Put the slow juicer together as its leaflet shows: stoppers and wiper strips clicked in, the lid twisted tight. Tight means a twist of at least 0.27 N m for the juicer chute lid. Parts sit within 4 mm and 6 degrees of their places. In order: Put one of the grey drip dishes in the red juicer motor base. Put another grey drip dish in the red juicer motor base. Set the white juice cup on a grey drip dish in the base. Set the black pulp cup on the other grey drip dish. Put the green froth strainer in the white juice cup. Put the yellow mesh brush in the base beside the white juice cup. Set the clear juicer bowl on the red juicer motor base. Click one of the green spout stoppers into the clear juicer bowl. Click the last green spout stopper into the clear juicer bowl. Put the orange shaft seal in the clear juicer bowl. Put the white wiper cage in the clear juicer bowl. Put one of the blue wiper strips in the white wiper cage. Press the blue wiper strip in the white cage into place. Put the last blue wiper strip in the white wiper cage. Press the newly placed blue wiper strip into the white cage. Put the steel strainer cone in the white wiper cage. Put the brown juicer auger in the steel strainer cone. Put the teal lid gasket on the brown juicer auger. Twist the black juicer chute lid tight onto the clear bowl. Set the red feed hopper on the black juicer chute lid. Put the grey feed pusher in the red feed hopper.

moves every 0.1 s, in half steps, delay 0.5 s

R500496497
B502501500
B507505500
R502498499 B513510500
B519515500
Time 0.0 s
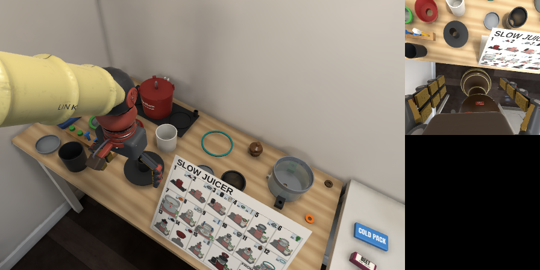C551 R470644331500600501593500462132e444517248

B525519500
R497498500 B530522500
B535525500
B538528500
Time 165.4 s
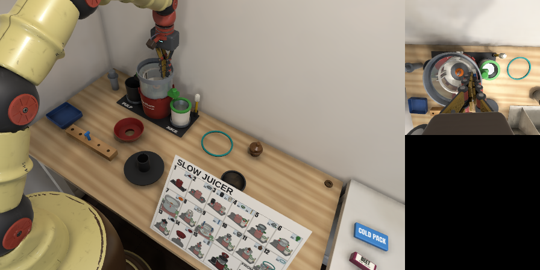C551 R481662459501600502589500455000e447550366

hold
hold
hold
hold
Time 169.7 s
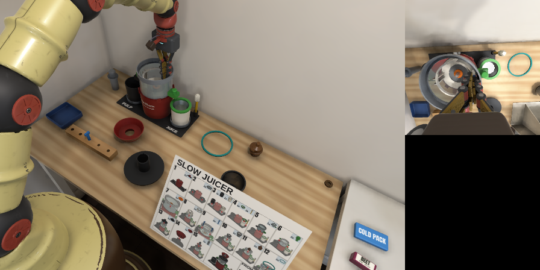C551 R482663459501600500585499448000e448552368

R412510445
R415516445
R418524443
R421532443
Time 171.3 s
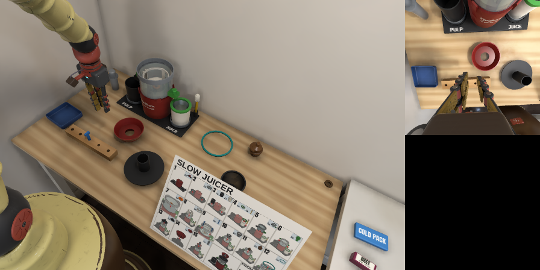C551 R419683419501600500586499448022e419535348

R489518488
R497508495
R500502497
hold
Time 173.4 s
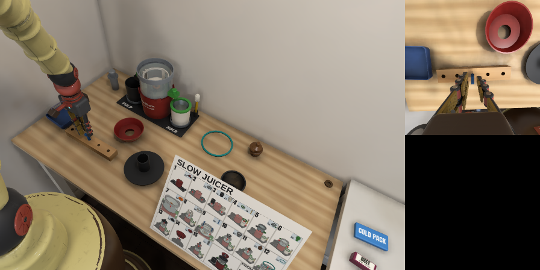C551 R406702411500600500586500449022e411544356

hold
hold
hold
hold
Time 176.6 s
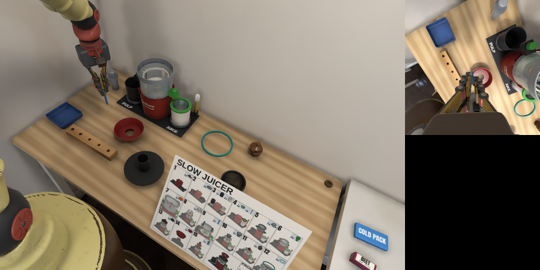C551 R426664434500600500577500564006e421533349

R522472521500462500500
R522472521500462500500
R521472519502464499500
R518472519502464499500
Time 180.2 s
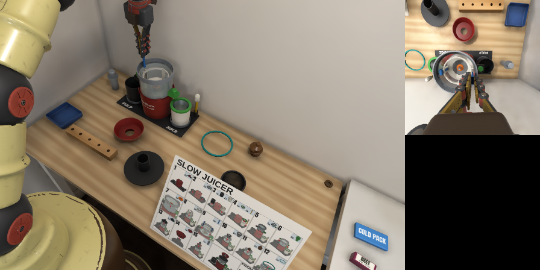C551 R458648472501600501412500547006e436550371

R498504494498500501500
R497512492498502501500
R500516493
R501512494
R501508494
R499504496
R500500497
hold
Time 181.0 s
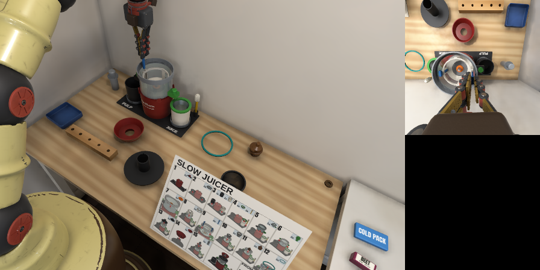C551 R457650471500600500412500548006e436551372

hold
hold
R502510496
R500522497
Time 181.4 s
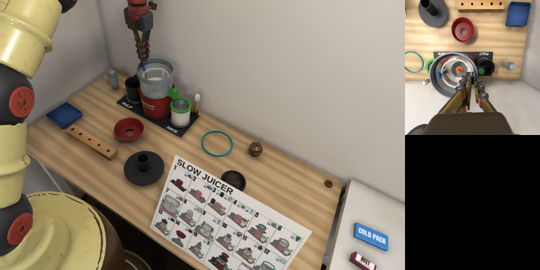C551 R457653471500600500412500548006e436551372

R500522497
R500512497500500500511
R501504494
hold
hold
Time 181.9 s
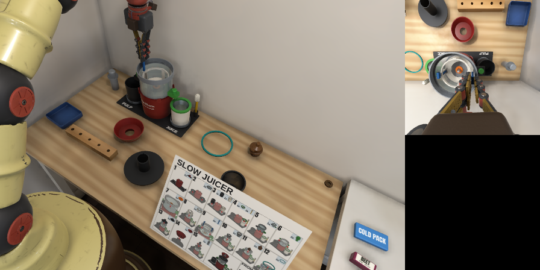C551 R457655471500600500412500548007e436553373

hold
hold
hold
hold
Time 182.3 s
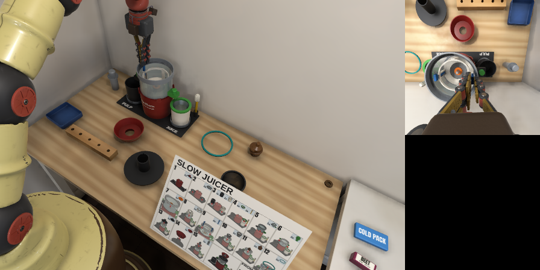C551 R457658471500600500412500548007e436553373

hold
hold
hold
hold
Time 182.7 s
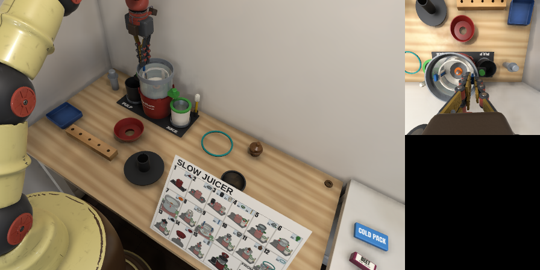C551 R457658471500600500412500548013e436553373

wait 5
R500496497501500502482
hold
R502496496500500500500
hold
hold
hold
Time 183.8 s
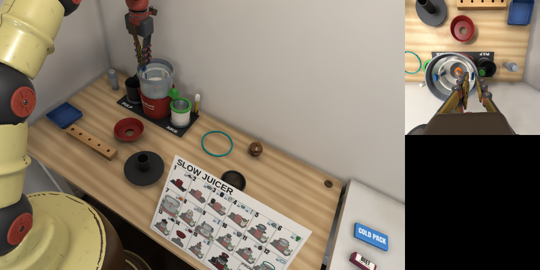C551 R457658471500600500412500548018e436553373

hold
hold
R500496497500502500500
R502496496500508500500
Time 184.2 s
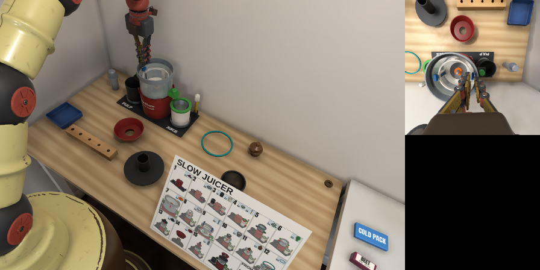C551 R457658471500600500412500548002e436553373

R504498495500514500500
R504498492500518500500
R504502492500518500500
R504510495500512500500
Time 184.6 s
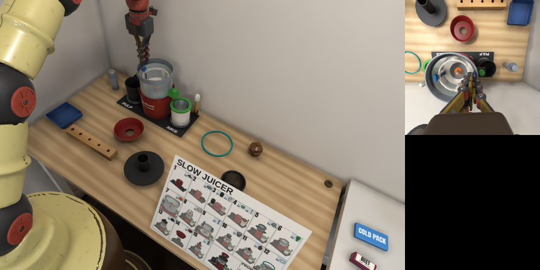C551 R457658471500600500412500548000e436553373

R504518495
R502522496
R500518497
R500512497
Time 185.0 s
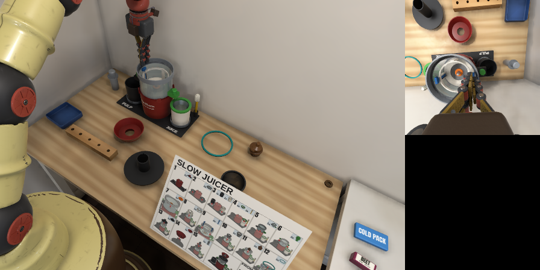C551 R458658470500600500418500557000e436553373

R500504497
hold
hold
R500498497500496500500
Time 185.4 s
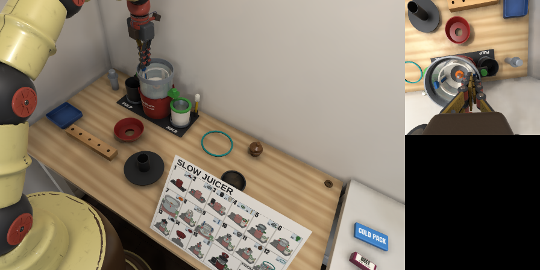C551 R458663470500600500420500560000e437555374

R500498497500492500500
R500498497501488502500
R502498496501488502500
R502498496500490500500
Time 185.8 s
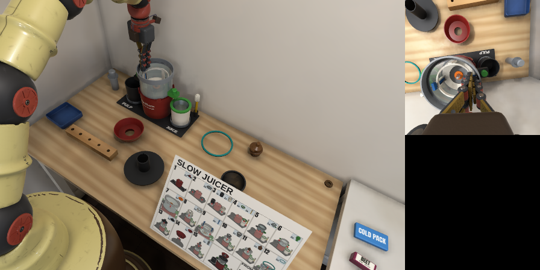C551 R458664470500600500420500560000e437556374

R502498496500490500500
R500498497500490500500
R500498497500492500500
hold
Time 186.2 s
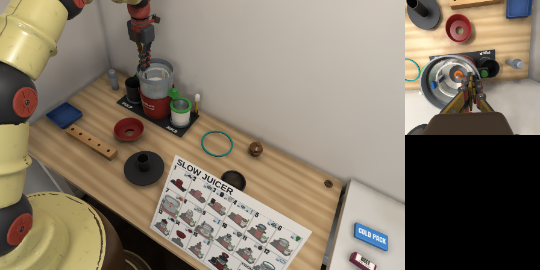C551 R458664470499600500416499554000e437556374

hold
R502506496
R502514496
R502518496
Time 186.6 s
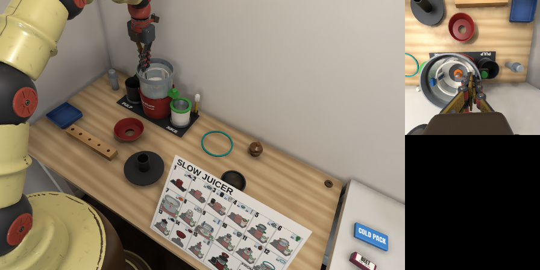C551 R458664470499600500413499549000e437556374

R502522496
hold
hold
R501508494
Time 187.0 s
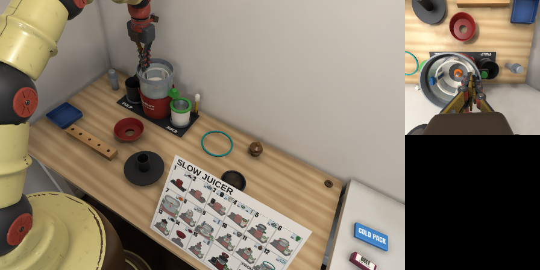C551 R458664470499600501412499548000e437556374

R501492494
R501472494
R504452492502502499524
R520438473502506499500
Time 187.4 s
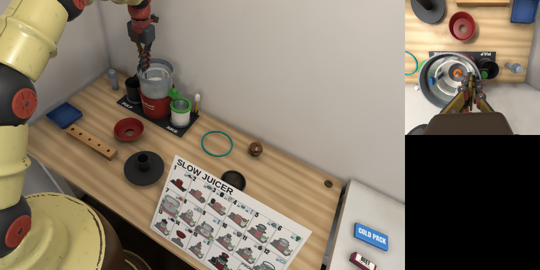C551 R458664470499600501412499548000e437557375

R540442452500512500500
R559466434500516500500
R569492424500520500500
R574504421498522501500
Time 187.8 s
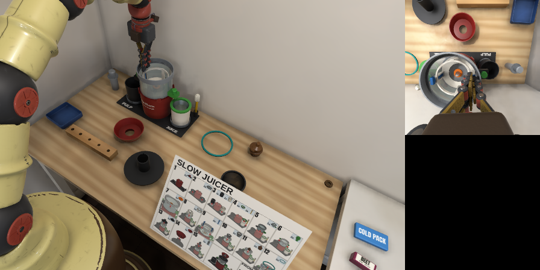C551 R458662471499600500412499548000e437554373

R574504421497522500500
R573508419499522498500
R573514419499520498500
R573522419500520500500
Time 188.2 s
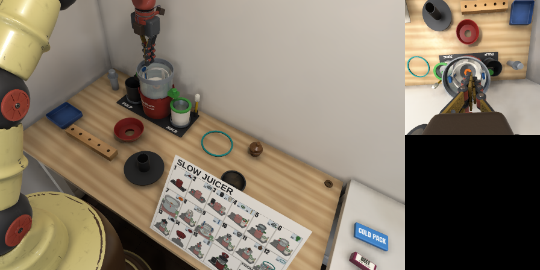C551 R468653460500600501417499556003e441544363

R571530420498520501500
R569534424497520500500
R569536427499520498500
R567538425499520498500
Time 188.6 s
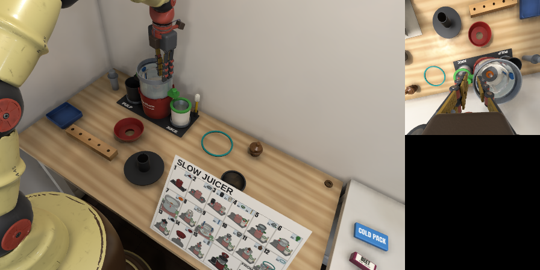C551 R484655443500600501428499569024e447539354

R566540424499520498500
R567538425499520498500
R567538425499520498500
R566538424499520498500
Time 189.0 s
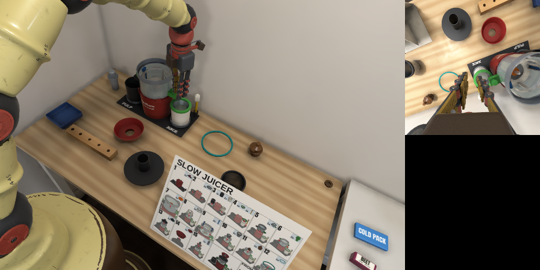C551 R499663426499600500439499579024e455539348

R565538425499520498500
R566538427499520498500
R566538427499520498500
R565538425499520498500
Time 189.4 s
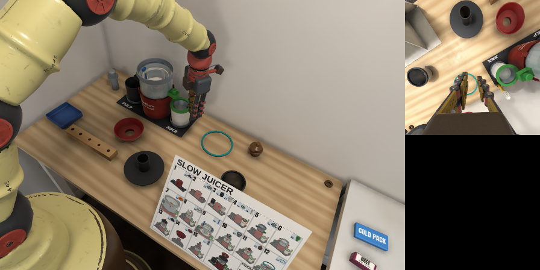C551 R514672410499600500452499588024e463541343

R564538428500520497500
R561538430499520498500
R555534436499518498500
R541530454499512498500
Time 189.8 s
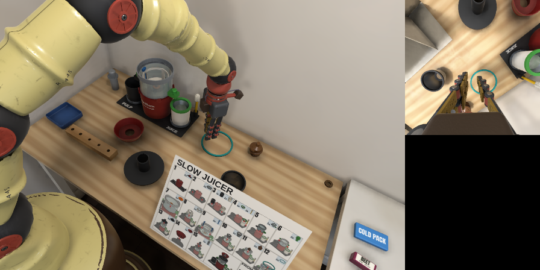C551 R529681394499600500466500594024e473545338

R524526471499508498500
R510518486
R503508493
R499500498500500497500
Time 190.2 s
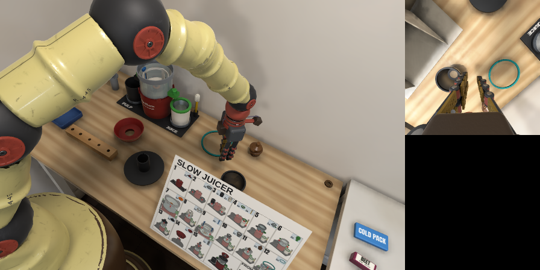C551 R544690379499600500481500598024e483550333

hold
hold
hold
hold
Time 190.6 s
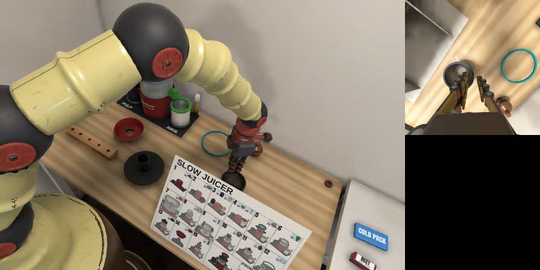C551 R549696373499600500486500599024e486553332

hold
R496496501
hold
R496496501
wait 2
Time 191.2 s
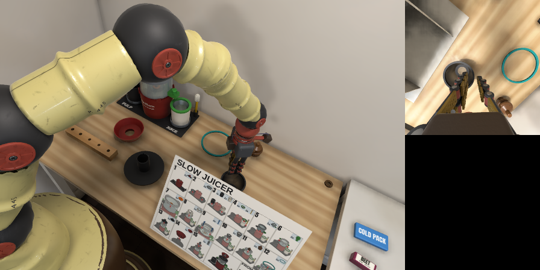C551 R549696373500600500486500599024e486553332

R496508498
R496520498
R496524498
R497518500
R496510498
